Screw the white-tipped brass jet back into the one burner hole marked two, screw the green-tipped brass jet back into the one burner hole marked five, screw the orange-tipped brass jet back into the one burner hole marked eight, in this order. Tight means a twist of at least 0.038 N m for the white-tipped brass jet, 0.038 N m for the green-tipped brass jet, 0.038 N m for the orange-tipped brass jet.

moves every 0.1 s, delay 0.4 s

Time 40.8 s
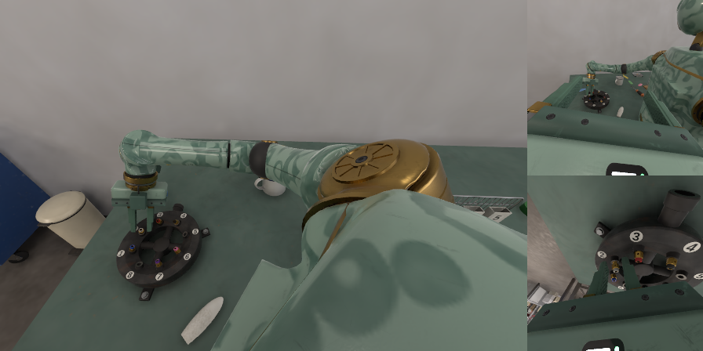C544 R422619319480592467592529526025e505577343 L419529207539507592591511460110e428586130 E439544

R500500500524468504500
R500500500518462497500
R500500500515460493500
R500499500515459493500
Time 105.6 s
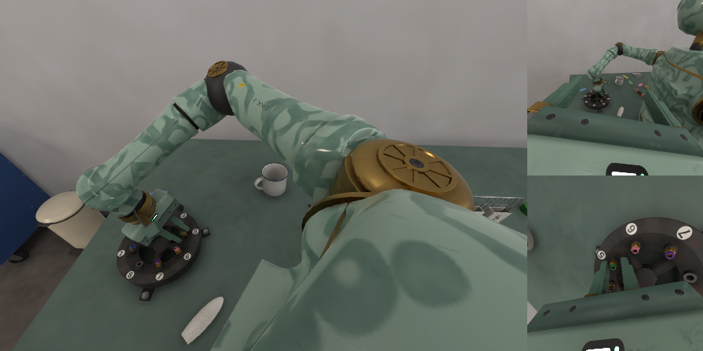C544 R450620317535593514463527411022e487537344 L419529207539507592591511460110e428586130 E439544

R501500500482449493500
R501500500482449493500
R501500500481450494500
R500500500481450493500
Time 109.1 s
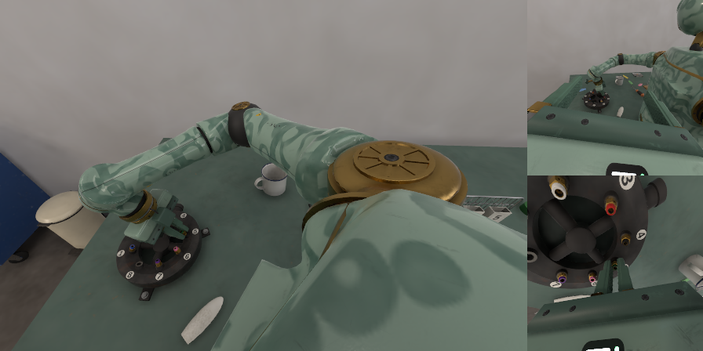C544 R450619317534593514533474591010e493555346 L419529207539507592591511460110e428586130 E439544

R499500498518551507500
R499500498518550507500
R499500498518550507500
R499500498518550507500
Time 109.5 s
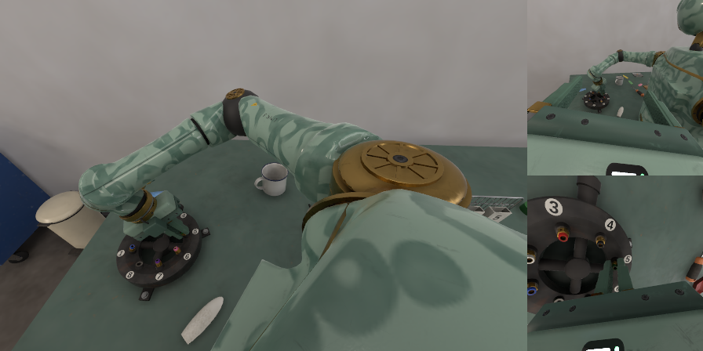C544 R451619317535593514586463534010e492549346 L419529207539507592591511460110e428586130 E439544

R499500498518551507500
R498500497518551507500
R498500497518550507500
R498500497518550507500
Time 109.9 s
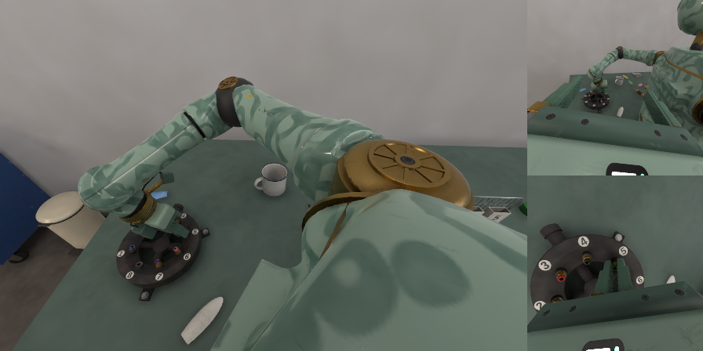C544 R451620318535593515586475456010e489543345 L419530207539507592591511460110e428586130 E439544

R498500497518550508500
R498500497517550508500
R498500497517551508500e495490495
R498500497518551507500e497495497
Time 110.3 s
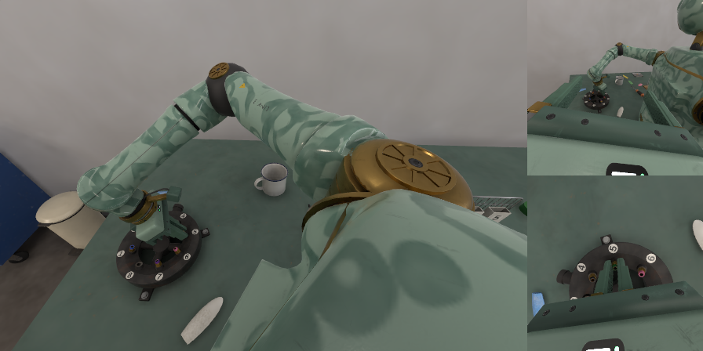C544 R451620318535592515533503406010e487536343 L419529207539507592591511460110e428586130 E439544

R498500497518551507500e501502501
R498500497518550508500e500500500
R498500497517550508500e500499500
R498500497516547507512
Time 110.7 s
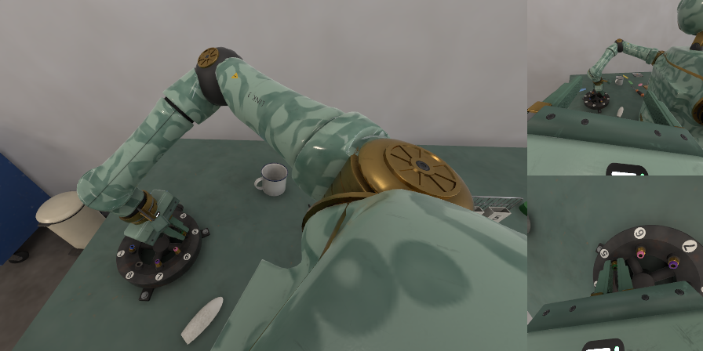C544 R451620318535593515460529413010e484530341 L419529207539507592591511460110e428586130 E439544

R498500497510530505500
hold
hold
hold
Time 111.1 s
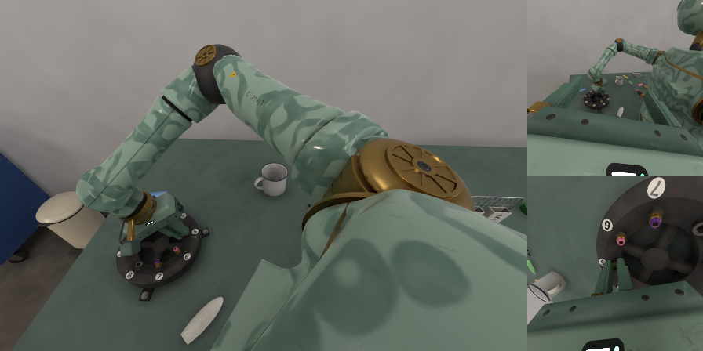C544 R451620318535592515411538474010e484529341 L419529207539507592591511460110e428586130 E439544

hold
R500500500500500500500
hold
hold
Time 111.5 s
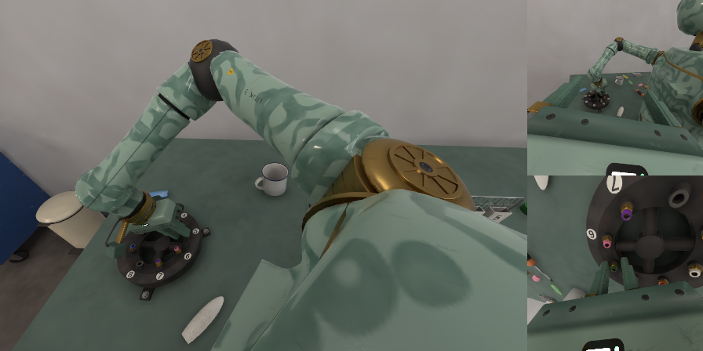C544 R451619317534593514406535501022e484527340 L419529207539507592591511460110e428586130 E439544

R501499500492479497500
R500499500485459494500
R500500500482450493500
R501500500482449493500
R501500500481450494500
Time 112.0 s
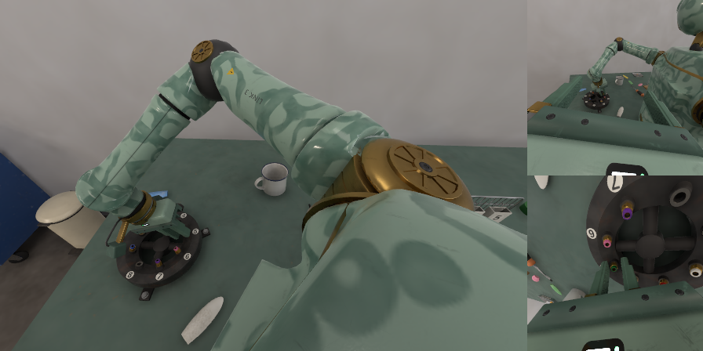C544 R451620317534593514406535498022e484528340 L419529207539507592591511460110e428586130 E439544

R501499500481450494500
R501500501482449493500
R500500500482449493500e506518504
R500500500482450493500
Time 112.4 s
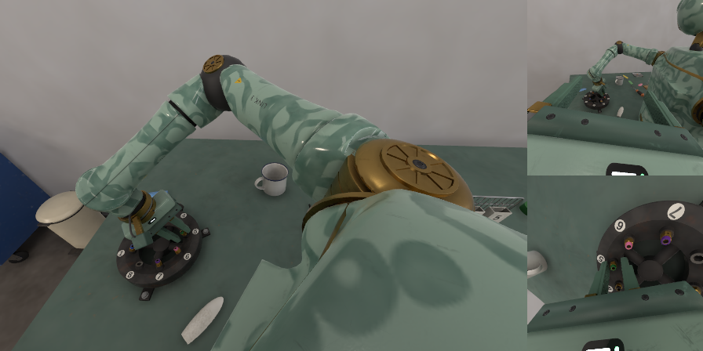C544 R451619317535593514439534428022e486533343 L419529207539507592591511460110e428586130 E439544

R501500501482450493500
R501500500482449494500
R501500500481450494500
R501500500482450493500
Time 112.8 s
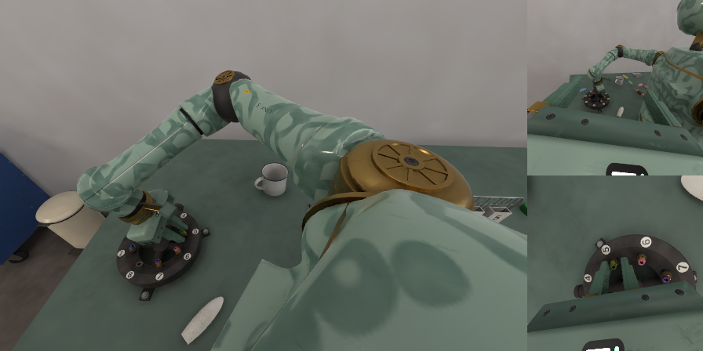C544 R450620317535593514509511401022e489541345 L419529207539507592591511460110e428586130 E439544

R501500500482450493500
R500499500482449493500
R500499500481449493500
R501500500481450493500e505518499
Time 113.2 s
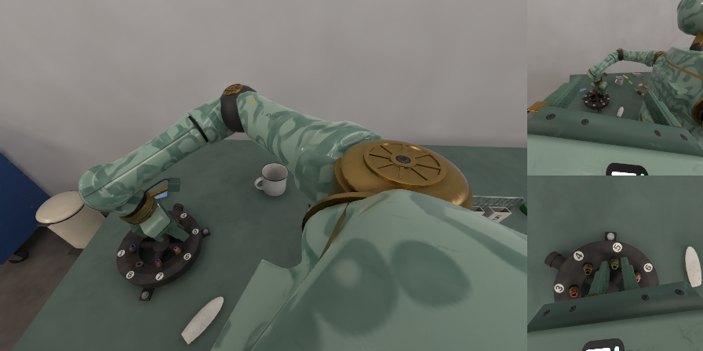C544 R451620317534593514573482434022e491547346 L419529207539507592591511460110e428586130 E439544

R501501501482450494500
R501500501482450494500
R501500500482450493500
R501500500481450493500
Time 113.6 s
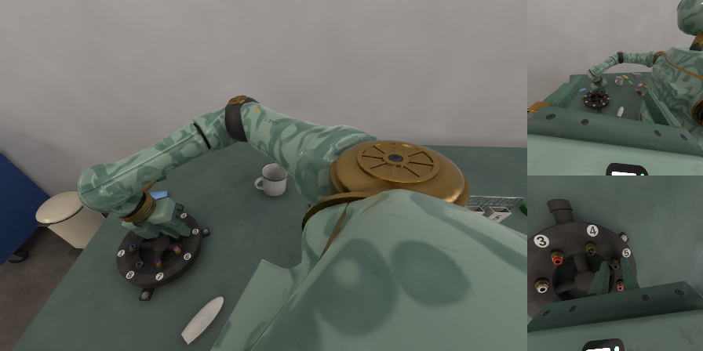C544 R450619317535593514593464509022e493553346 L419529207539507592591511460110e428586130 E439544

R500500500481449493500
R500500500481449494500
R501500499481450494500e501505499
R501499500482450494500e500498501
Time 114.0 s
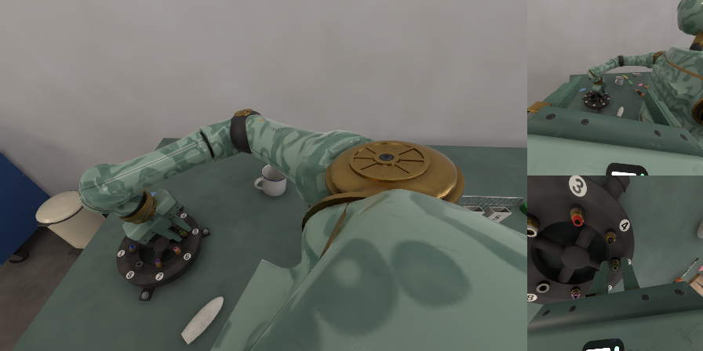C544 R450620317535593514555467577022e494560345 L419529207539507592591511460110e428586130 E439544

R500499500483453494500e499497501
R500500500489470496500
hold
hold
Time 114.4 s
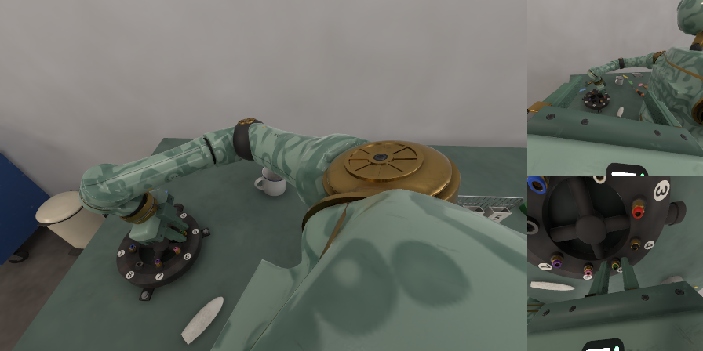C544 R450620317534593514484491598022e496564344 L419529207539507592591511460110e428586130 E439544

R501499500500500500487
hold
hold
R500499500500501500497
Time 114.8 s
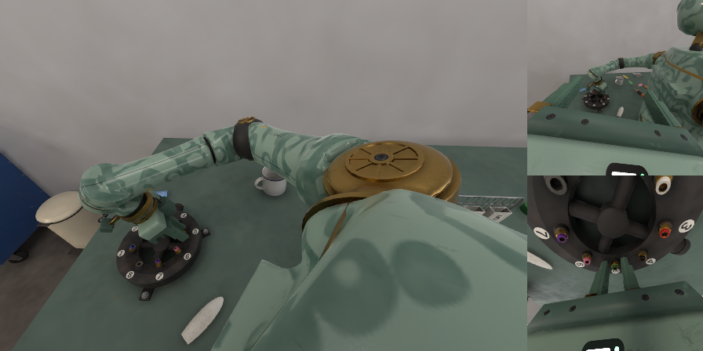C544 R450619317534593514450505586022e496564344 L419529207539507592591511460110e428586130 E439544

hold
R500499500500500500500
hold
hold
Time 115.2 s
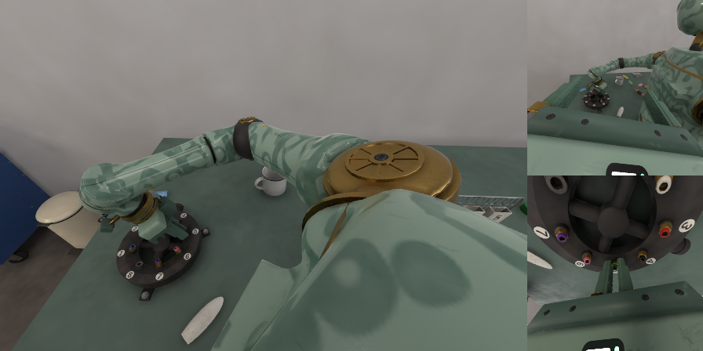C544 R451619317534593514450506586010e496564344 L419529207539507592591511460110e428586130 E439544

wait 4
R500498500508521503500
R500498500516542506500
R500498499519550507500
R500498499519550506500
R500498499518550506500
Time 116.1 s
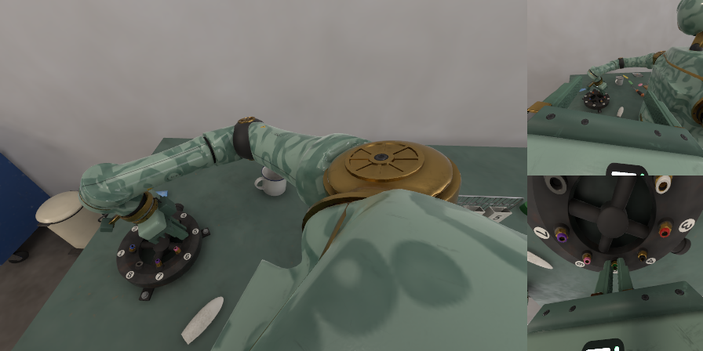C544 R451619317535593514453504588010e496564344 L419529207539507592591511460110e428586130 E439544

R500498499518550507500
R499498499519551507500
R499498499519551507500
R499498499518550507500
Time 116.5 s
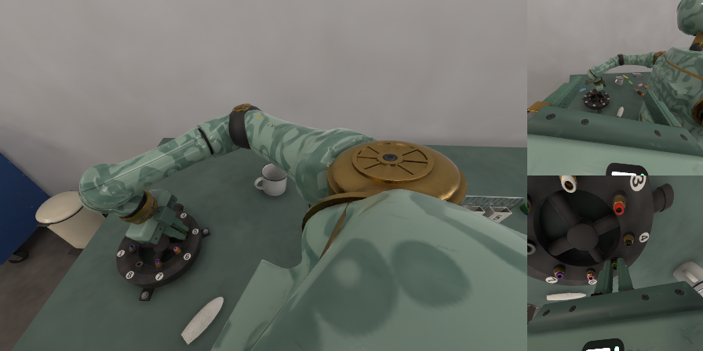C544 R451619317535593514524476594010e494557345 L419529207539507592591511460110e428586130 E439544

R499498499518550507500
R499498498518550506500
R499498498518550507500e495488498
R499498498518551507500
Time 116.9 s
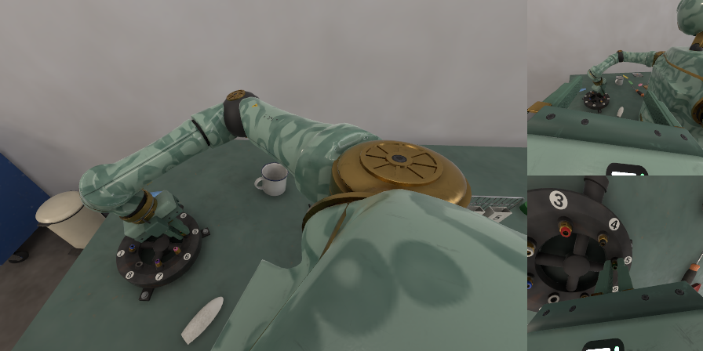C544 R451620317534593514582463543010e492550346 L419529207539507592591511460110e428586130 E439544

R499498498518551507500
R499498498518550507500
R498499498518550507500
R498499497518551507500
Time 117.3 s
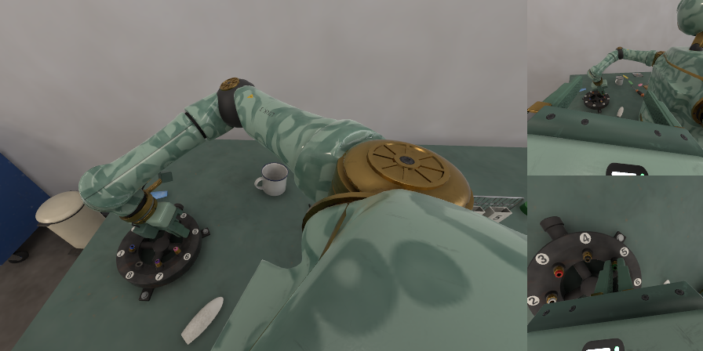C544 R451619317534593514590472466010e490544345 L419529207539507592591511460110e428586130 E439544

R498499497518551507500
R498499497518550507500
R498499497518550507500
R498499497517551507500
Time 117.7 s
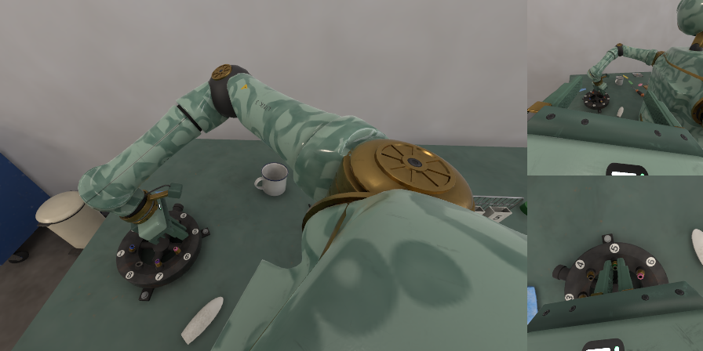C544 R451620318534593515542499409010e488538344 L419529207539507592591511460110e428586130 E439544

R498499497517551507500e499494498
R498499497518551507500e501502501
R498499497518551507500e501502501
R498499497518550507500e500500500
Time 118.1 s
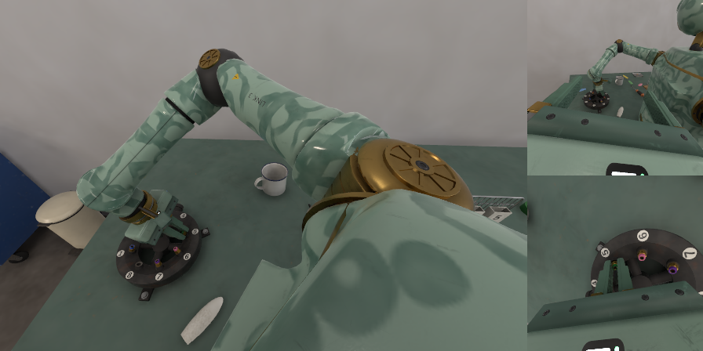C544 R451620318535592515469527409010e485531341 L419529207539507592591511460110e428586130 E439544

R498499497517546507512
R498499497510529505500
R499499498503511502500
hold
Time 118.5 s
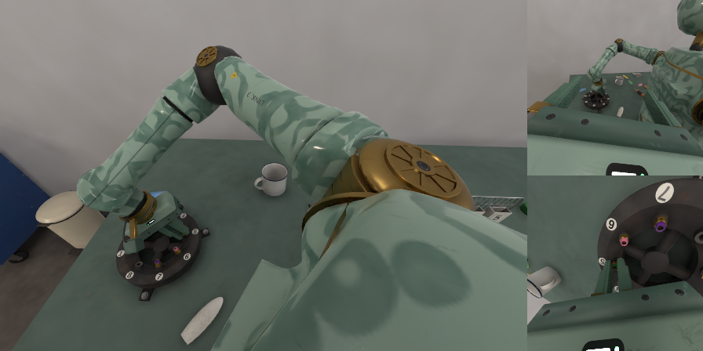C544 R451620318535592515415538465010e484530341 L419529207539507592591511460110e428586130 E439544

hold
hold
hold
hold
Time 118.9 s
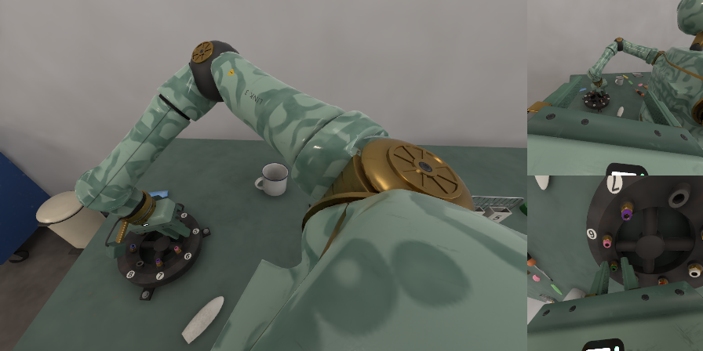C544 R451619317535593514406535502022e484528340 L419529207539507592591511460110e428586130 E439544

hold
R501500500
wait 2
R501500500493479497500
R501500500485459495500
R501500501482450494500
R501500501482450493500
R501500500482449493500
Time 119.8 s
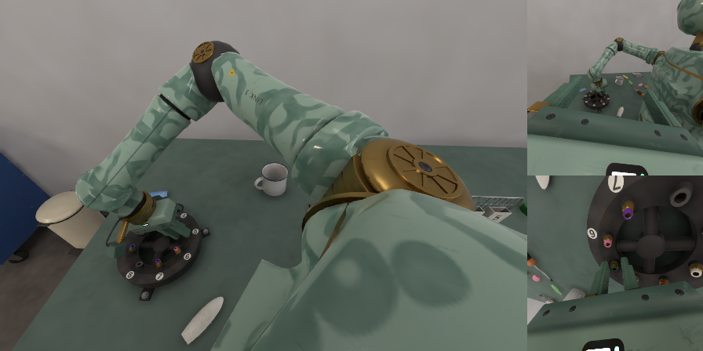C544 R451620317535593514406535501022e484528340 L419529207539507592591511460110e428586130 E439544

R500500500481449493500
R500499500482449493500
R501499500482450493500
R501500500482450493500
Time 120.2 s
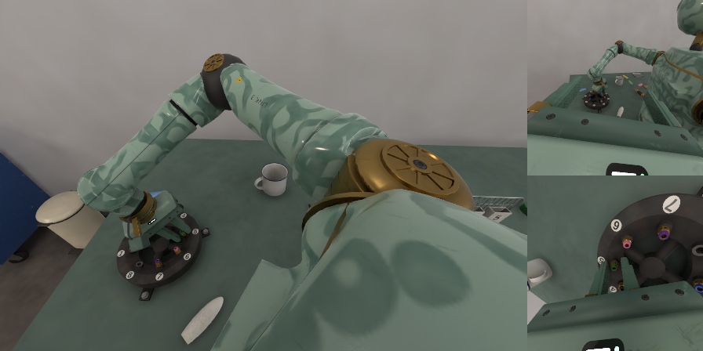C544 R451620317534593514432535436022e486534343 L419529207539507592591511460110e428586130 E439544

R501500500481450493500
R501500500481450494500
R501500501482450494500
R501500501482449494500
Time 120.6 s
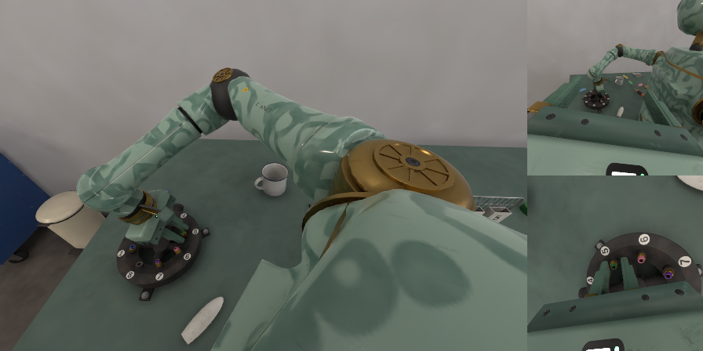C544 R451619317535593514500515401022e489540345 L419529207539507592591511460110e428586130 E439544

R500500500482449493500e504518500
R500500500482449493500
R501500500481450493500
R501499500481450493500
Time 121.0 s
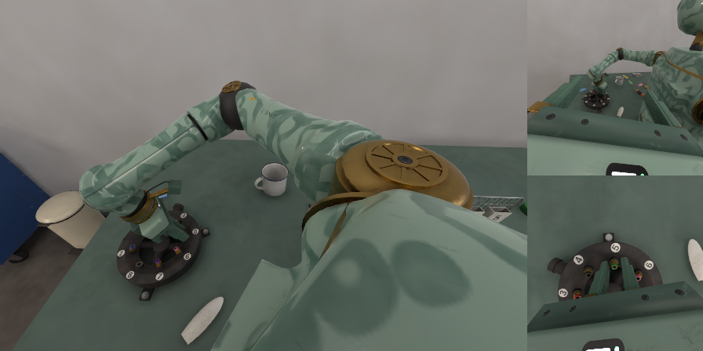C544 R451620317534593514567486427022e491546346 L419529207539507592591511460110e428586130 E439544

R501500500482450494500
R501500500482450494500
R501500500482450493500e504517497
R500500500482449493500
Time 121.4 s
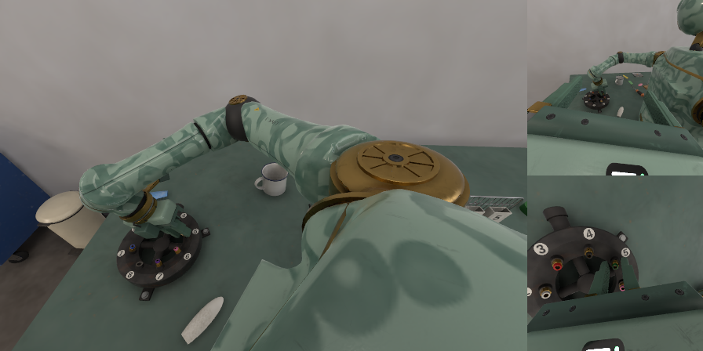C544 R451620317535593514594465499022e493553346 L419529207539507592591511460110e428586130 E439544

R500500500481449493500
R501500500481450493500e503509499
R501500500481450494500e501502500
R500499500481450494500e500499500
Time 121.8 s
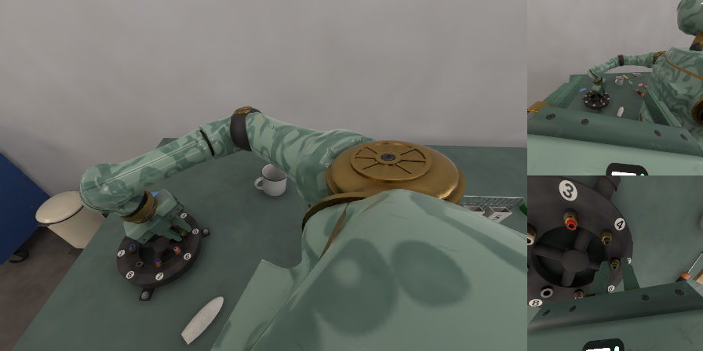C544 R451620317535593514563466570022e495560345 L419529207539507592591511460110e428586130 E439544

R500499500483453494500
R501500500489470496500
hold
hold
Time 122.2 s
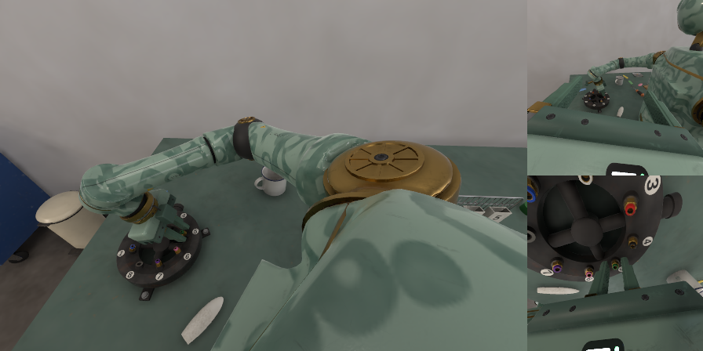C544 R451620317535593514493488599022e496564344 L419529207539507592591511460110e428586130 E439544

R500499500500500500486
hold
hold
hold
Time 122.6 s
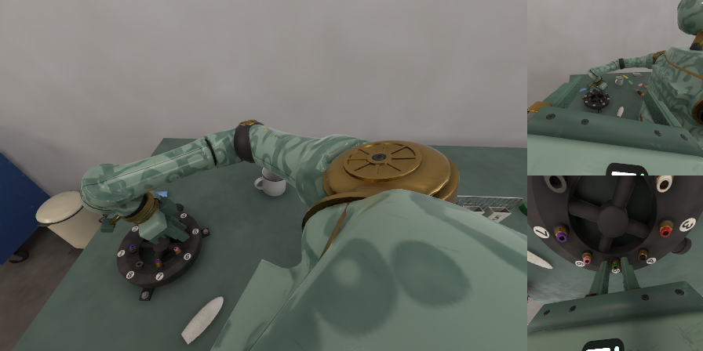C544 R451620317535593514450506586022e496565344 L419530207539507592591511460110e428586130 E439544

hold
R500500499500500500497
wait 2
R500500499508520503500
R500500499515541506500
R500500499518549507500
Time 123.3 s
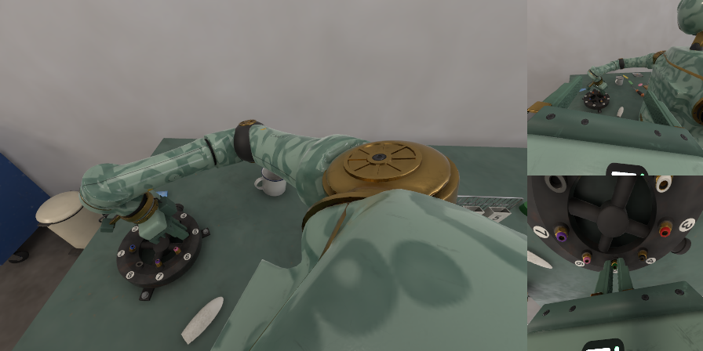C544 R451620317535593514450506586010e496565344 L419529207539507592591511460110e428586130 E439544

R500500499518549506500
R500500499518549506500
R500500499518549507500
R499500499518548507500
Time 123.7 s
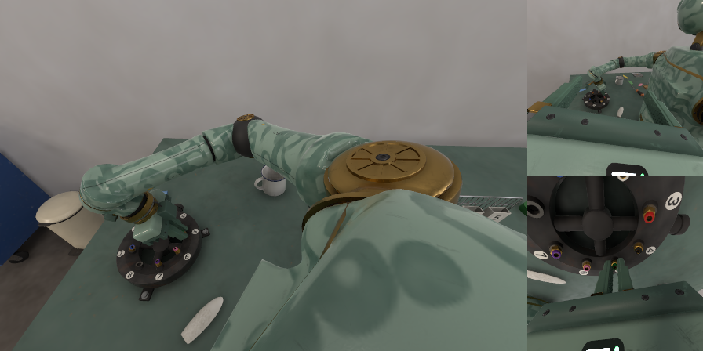C544 R450620317534593514485490598010e495563345 L419529207539507592591511460110e428586130 E439544

R499499499518548507500
R499499499517549507500
R499499499517549507500
R499499499518549506500
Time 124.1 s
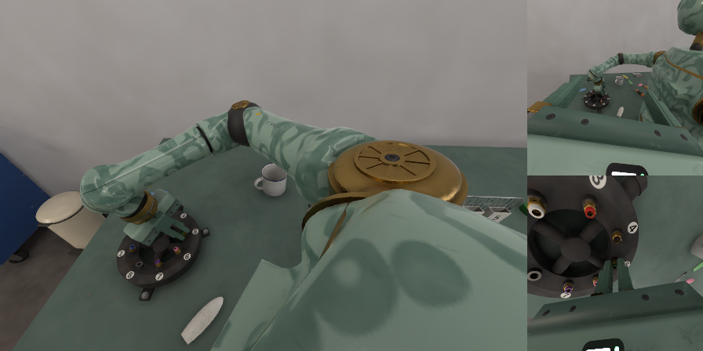C544 R451620317534593514555468577010e493555346 L419529207539507592591511460110e428586130 E439544

R499499499518549506500
R499499499518548507500
R500499499518548507500
R500499499517549507500
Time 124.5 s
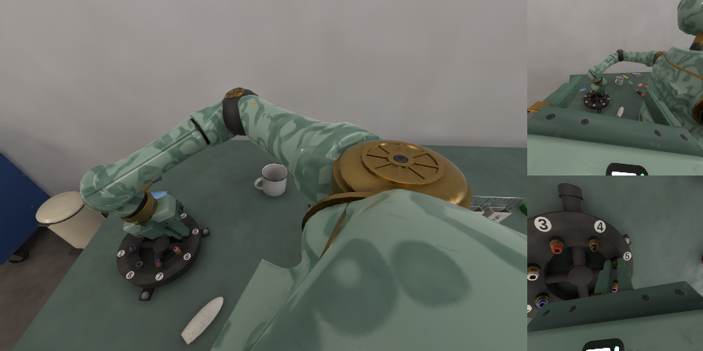C544 R451620317534593514593464512010e492549346 L419529207539507592591511460110e428586130 E439544

R500499498517549507500
R500499498517549506500
R500499498517547506500
R500499498514538505500
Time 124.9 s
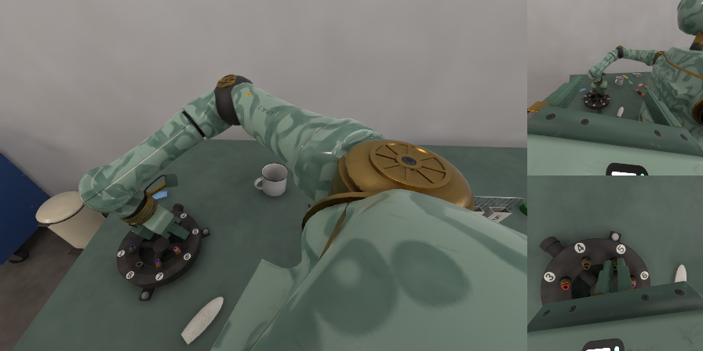C544 R451620317535593515577481439010e490542345 L419529207539507592591511460110e428586130 E439544

R500499498510529504500e496495497
R500499497508525504500
R500499497508524504500
R500499497508524503500
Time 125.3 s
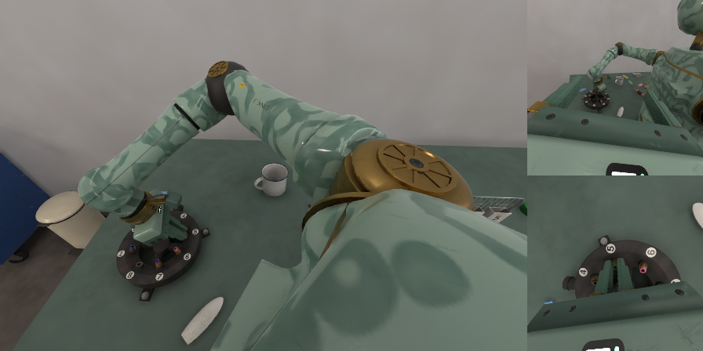C544 R451620318535593515520508402010e487536344 L419529207539507592591511460110e428586130 E439544

R500499497508524503500
R500499497508524503500
R500499496507523503500
R500499496504515502500
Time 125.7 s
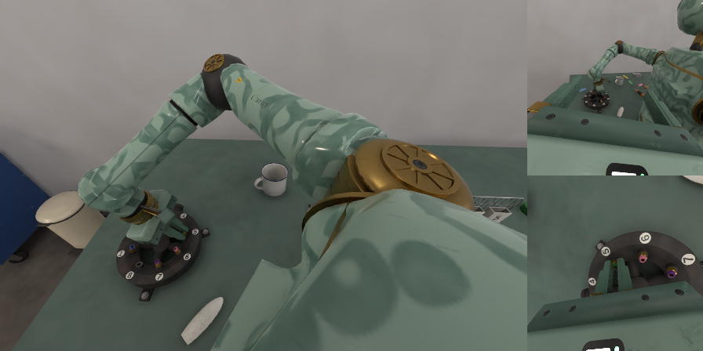C544 R451620318534593515482522404010e486533342 L419529207539507592591511460110e428586130 E439544

R500499496501506501504
hold
hold
hold
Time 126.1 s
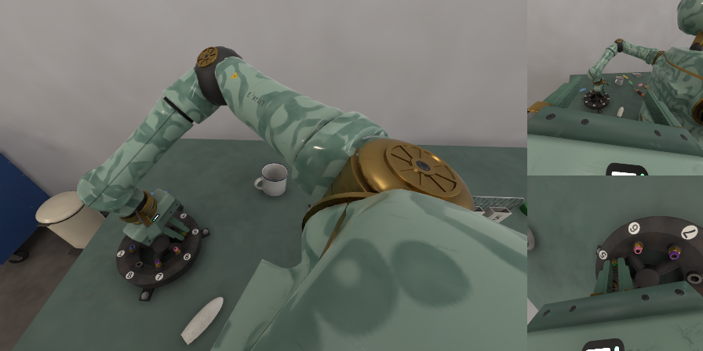C544 R451620318535593515452531418011e485530341 L419529207539507592591511460110e428586130 E439544

hold
R499499496499500500511
hold
hold
hold
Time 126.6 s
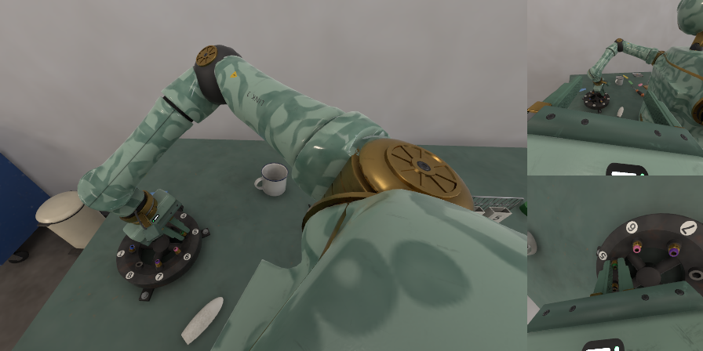C544 R451620318535593515450532420011e485529341 L419529207539507592591511460110e428586130 E439544

hold
hold
hold
R501494506
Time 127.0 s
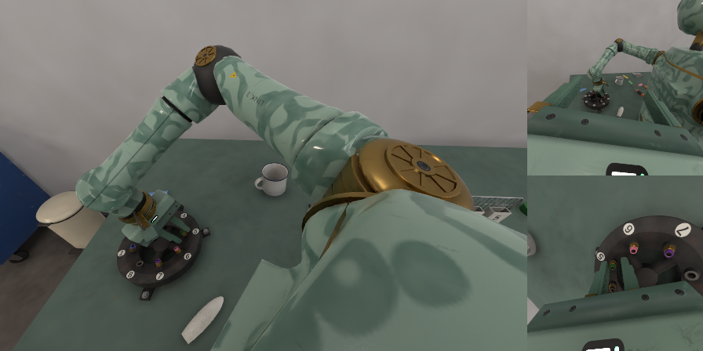C544 R451620317535593514450531420022e484530341 L419529207539507592591511460110e428586130 E439544

R502488514501499501500
R506485527506498506500
R512483540511497510503e536494522
R520480558516496512500e549496527
R497510479493502497503e482502489 B500500501
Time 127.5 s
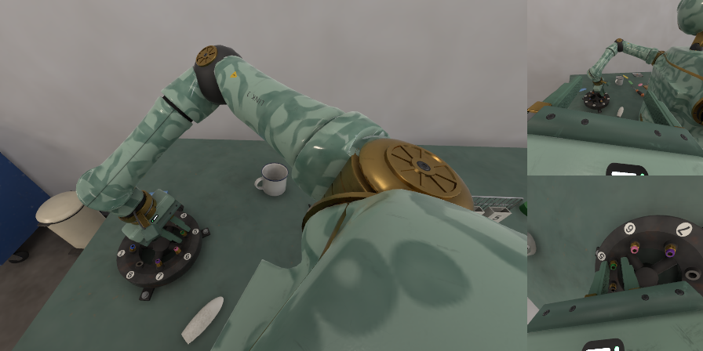C544 R451619318535593514450531419022e485529341 L419529207539507592591511460110e428586130 E439544

R486517453
hold
hold
hold
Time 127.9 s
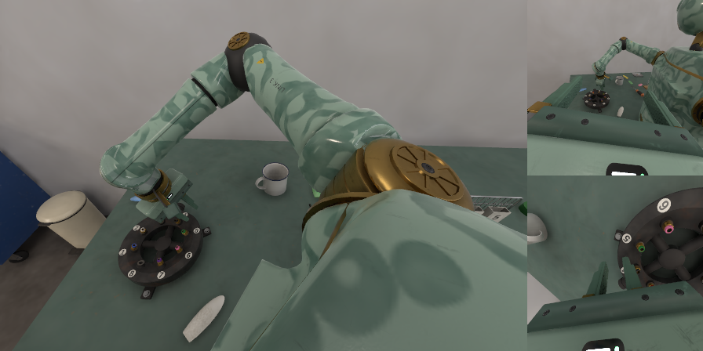C544 R455612333522594526448534421027e499526350 L419529207539507592591511460110e428586130 E439544

hold
R494498490
R495495492497500502500
R493491491495497502500
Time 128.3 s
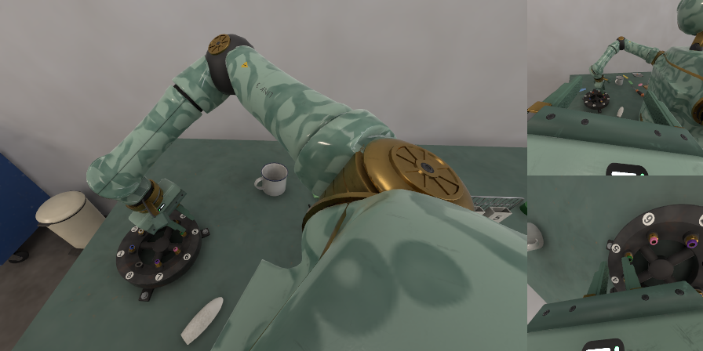C544 R452616323531593518450532420025e488526343 L419529207539508592591511460110e427586129 E439544

R490488487493492501500
R486490479490487499500
R484494471488483498500
R489503477489480496496
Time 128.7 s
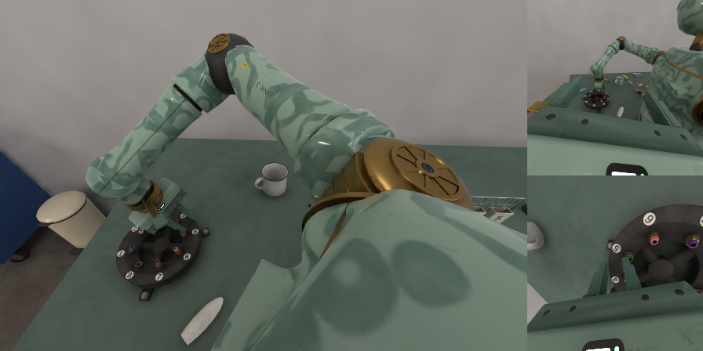C544 R453616323531593518450533419026e489526343 L419529207539507592591511460110e428586129 E439544

R495507487490481497500
R499505495494488498500
R500501498
hold
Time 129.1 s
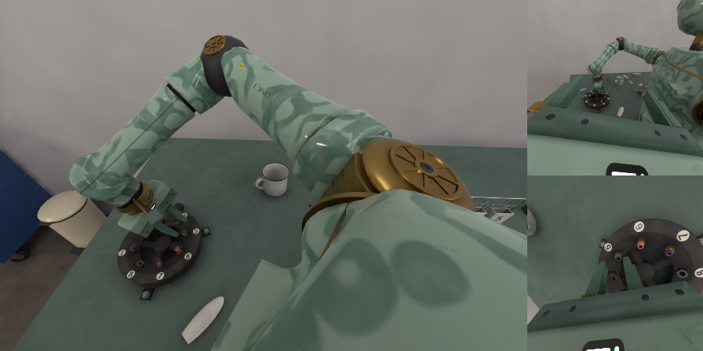C544 R449614318532594515468525409029e487527342 L419529207539507592591511460110e428586131 E439544

hold
hold
hold
hold
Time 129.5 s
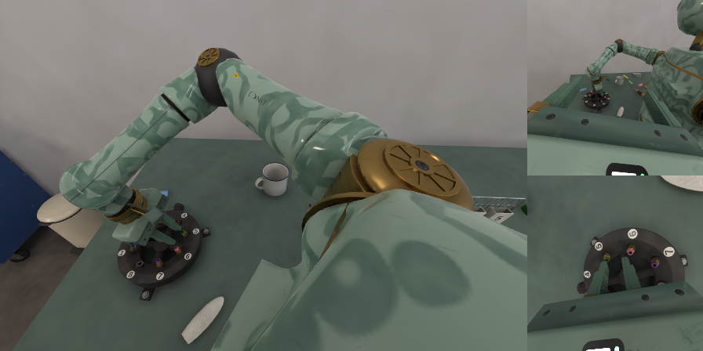C544 R447616314533594512486518403025e484531341 L419529207539507592591511460110e428586130 E439544

hold
R506499507501500499500
R510500512502500497500
R509504510
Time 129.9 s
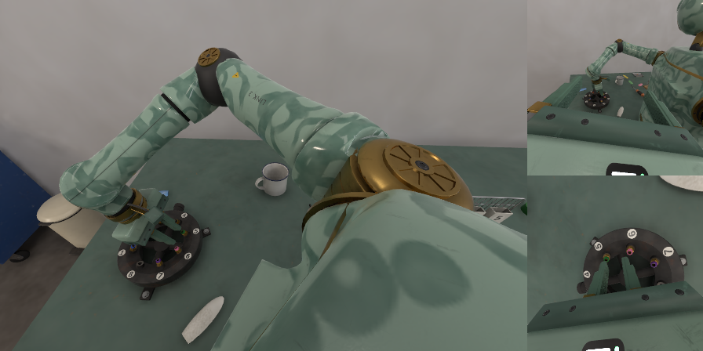C544 R447616314533594512486518403025e485531341 L419529207539507592591511460110e428586130 E439544

R506507505501500499495
R504509502
R504509501
hold
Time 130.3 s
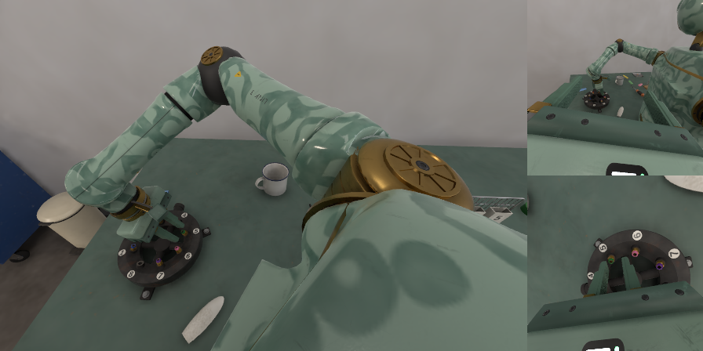C544 R450616317535593513486519403025e486530342 L419529207539507592591511460110e428586130 E439544

R501501500
hold
R500500500500500500488
hold
